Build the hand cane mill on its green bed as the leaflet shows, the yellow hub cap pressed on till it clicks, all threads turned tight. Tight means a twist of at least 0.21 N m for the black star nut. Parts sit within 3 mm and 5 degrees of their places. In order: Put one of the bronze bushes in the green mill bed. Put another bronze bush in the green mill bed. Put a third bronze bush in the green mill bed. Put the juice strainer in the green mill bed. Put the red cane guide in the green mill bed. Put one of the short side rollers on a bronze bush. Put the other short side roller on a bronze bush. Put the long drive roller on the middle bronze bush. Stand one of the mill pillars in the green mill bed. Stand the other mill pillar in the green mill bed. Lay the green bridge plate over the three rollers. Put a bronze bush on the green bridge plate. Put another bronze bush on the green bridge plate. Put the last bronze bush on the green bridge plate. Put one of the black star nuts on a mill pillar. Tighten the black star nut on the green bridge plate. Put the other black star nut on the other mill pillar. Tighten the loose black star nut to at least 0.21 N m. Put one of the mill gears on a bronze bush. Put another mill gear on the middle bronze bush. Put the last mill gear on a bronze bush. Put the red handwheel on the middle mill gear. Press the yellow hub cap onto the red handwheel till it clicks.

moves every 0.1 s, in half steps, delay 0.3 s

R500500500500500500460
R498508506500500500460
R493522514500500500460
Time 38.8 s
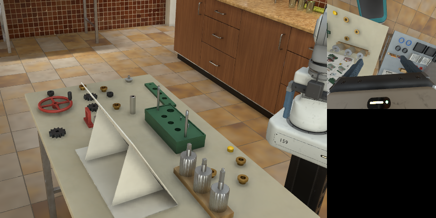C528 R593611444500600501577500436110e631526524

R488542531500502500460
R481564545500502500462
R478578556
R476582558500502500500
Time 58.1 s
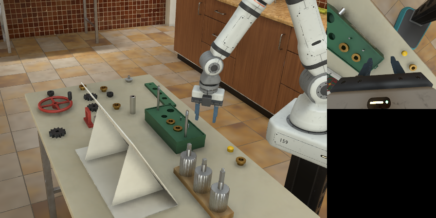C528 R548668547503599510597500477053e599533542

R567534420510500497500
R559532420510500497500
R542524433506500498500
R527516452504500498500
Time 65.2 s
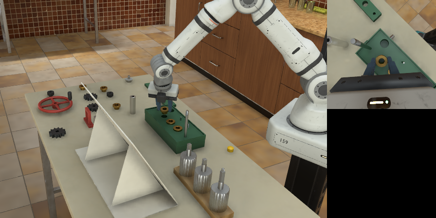C528 R508675579509593536597499477034e568555551

hold
hold
R502500500
hold
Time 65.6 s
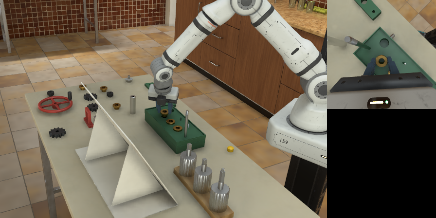C528 R508678579510593536597499477034e567556551

hold
R500502500
R500508500
R500510500
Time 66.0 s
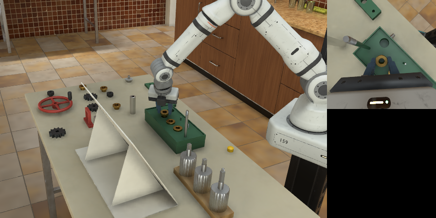C528 R508678579510593536597499477034e567556551

R500514500
R500514500
hold
hold
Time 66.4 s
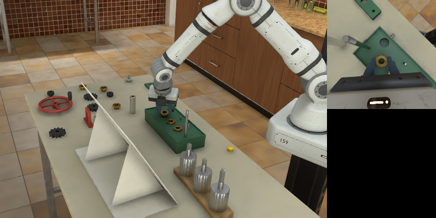C528 R508679579510593536597499477035e566557551

R502504502
R502498502
R502490502
R502486502
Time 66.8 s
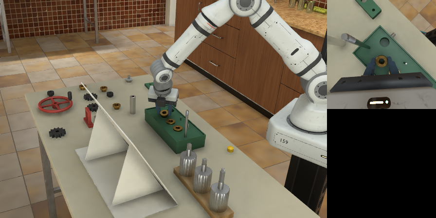C528 R508679579509593536597499477034e566557551

R500490500
hold
hold
hold
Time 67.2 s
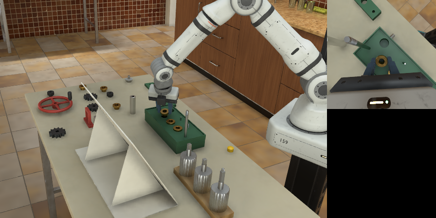C528 R508678579509593536597499477034e567556551

R500500500498500500500
R500500500496500500500
R500502500496500500500
R500502500496500500500
hold
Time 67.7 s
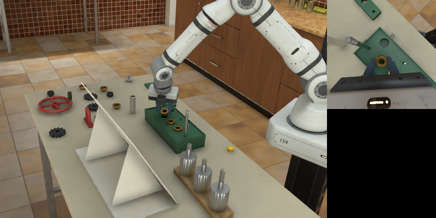C528 R508678579510593536597499477034e567556551

R500502500496500500500
hold
hold
R500498500
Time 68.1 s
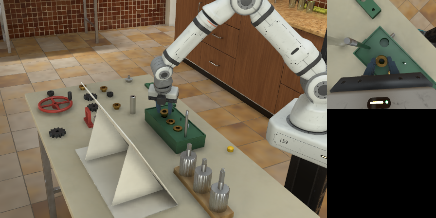C528 R508678579509594533597498477034e567556552

hold
R500500500
R500504500
R500508500
R500510500
R500510500
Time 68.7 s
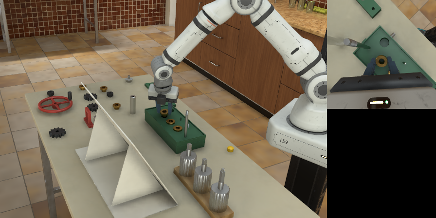C528 R508678579509594532597498477034e567556552

hold
R500508502500500500500
hold
R500508502
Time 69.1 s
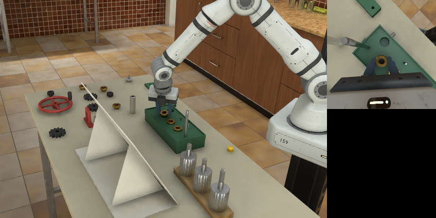C528 R508679579509594532597498477034e566557552

hold
R500502502
R500496502
R500490502
R502486500
R500490500
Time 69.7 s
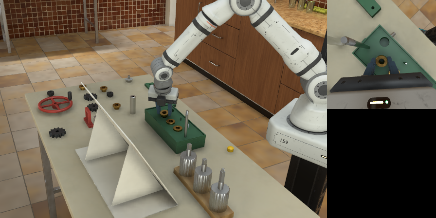C528 R508679579509594532597498477034e566557552

R500496500
hold
hold
R500500500498500500500
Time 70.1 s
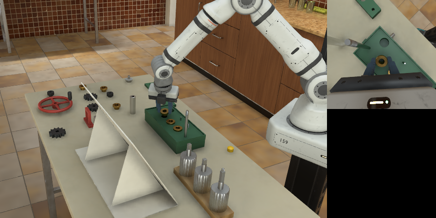C528 R508677579509594532597498477034e567555552

R498502500
R498504500496500502500
R500504500
R502502500498500500500
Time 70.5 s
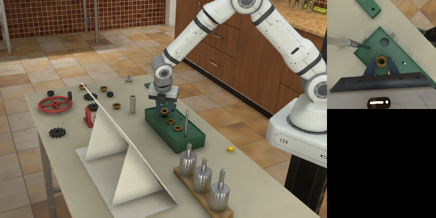C528 R508678579509594531597498477034e568555552

R500500500
hold
hold
R500504500
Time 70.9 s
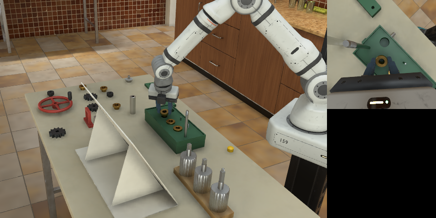C528 R508678579509595530597498477034e567556553

R500508500
R500510500
R500510500
hold
hold
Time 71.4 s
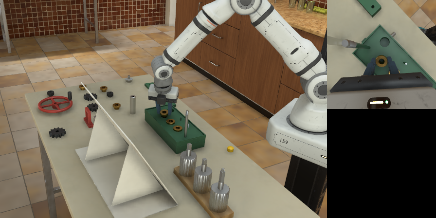C528 R508679579509595530597498477034e567556553

hold
R500502502
R500496502
R500490502
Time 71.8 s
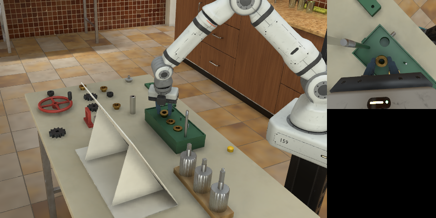C528 R508679579509595530597498477034e567556553

R500486500
hold
R500496500
hold
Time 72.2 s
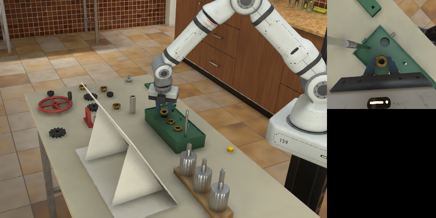C528 R508678579509595530597498477034e567556553

hold
R502502500
R504506502
hold
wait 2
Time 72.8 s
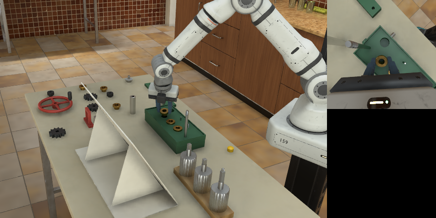C528 R508678579509595530597498477034e568555553

R500504500
R500508500
R500510500
R500508500
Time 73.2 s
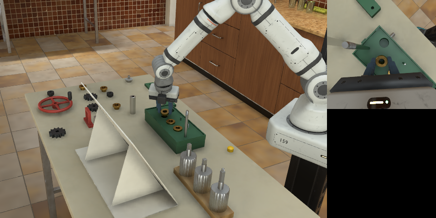C528 R508678580509595530597498477034e568555553

R500510500
hold
R502510500500500500500
hold
R502508500
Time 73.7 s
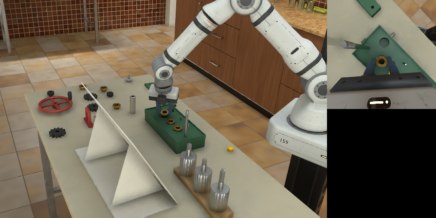C528 R508679580509595530597498477034e567556553

R502504500
R502498500
R502490500
R500486500
R500490500
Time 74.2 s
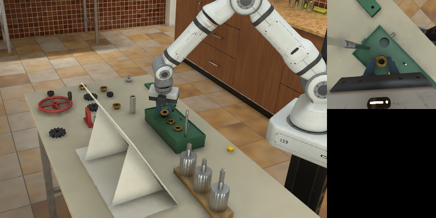C528 R508679579509595530597499477034e567556553

R500496500
hold
hold
R498502500
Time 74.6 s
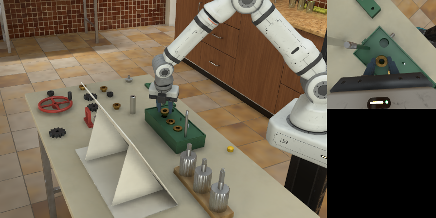C528 R508677579509595530597498477034e568555553

R498504502502500500500
R498504502
hold
hold
hold
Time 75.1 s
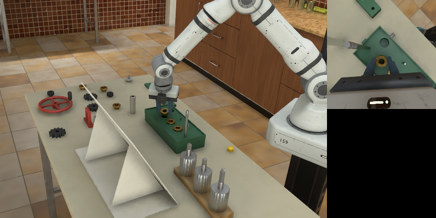C528 R508678580509595530597498477034e568555553

R500504498
R500508498
R500510500
R500510500
hold
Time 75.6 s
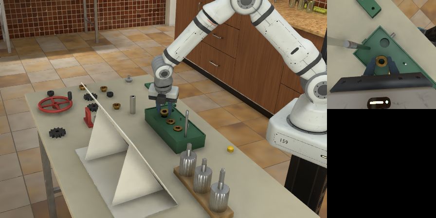C528 R508679580509595531597498477034e567556553

hold
R500502502
R500496502
R500490502
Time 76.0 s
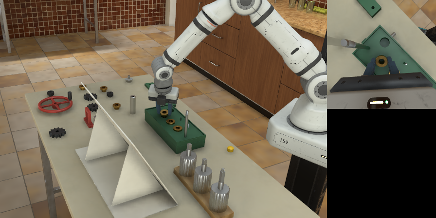C528 R508679579509595531597499477034e567556552

R502486500
hold
R500496500
hold
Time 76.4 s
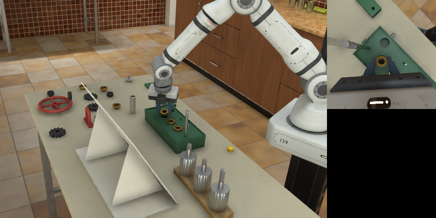C528 R508678580509595531597499477034e567556553

hold
R502502498
R502506496
hold
hold
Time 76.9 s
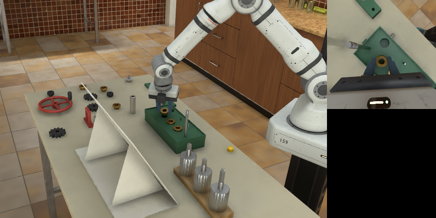C528 R508677580509595531597499477034e568555553

hold
R500502500
R500508500
R500510500
R500510500
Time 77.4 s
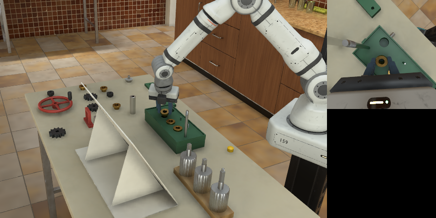C528 R508678579509595531597498477034e567555552

R500508500
hold
hold
hold
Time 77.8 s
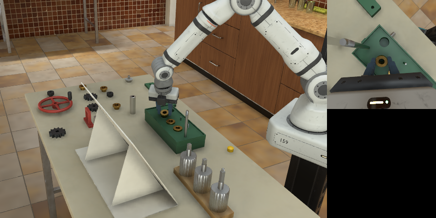C528 R508679579509595531597499477034e567556552

R502502500
R502496500
R502490500
R500486502
hold
R500496500
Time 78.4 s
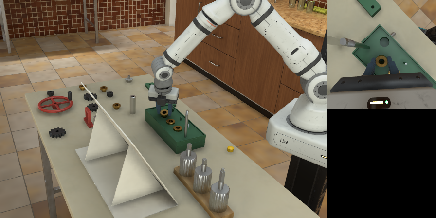C528 R508679579509595531597498477034e567556552

hold
hold
R498502500
R498506502
hold
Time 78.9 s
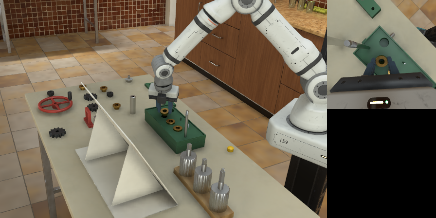C528 R508677579509595531597499477034e568555552

hold
hold
R500508500
R500514500498500500500
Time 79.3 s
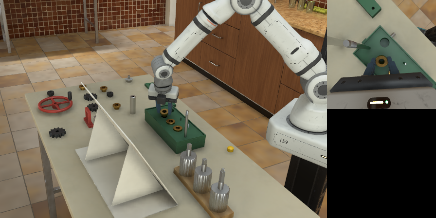C528 R508678579509595531597498477034e567556552

R500510500
R500508500
R500508500500500500500
hold
hold
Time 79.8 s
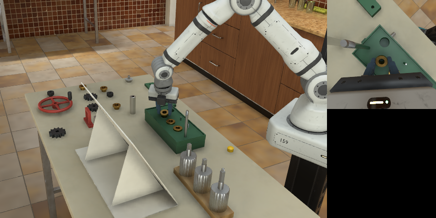C528 R508679579509595530597499477034e567556553

R500502500
R500496500
R500490500
R500486500
hold
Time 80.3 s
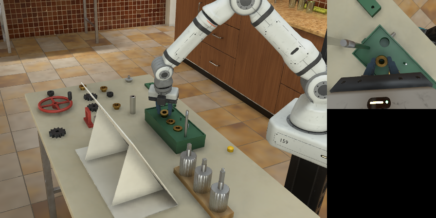C528 R508679579509595530597499477034e567556553

hold
hold
R502502500
R504504500498500500500
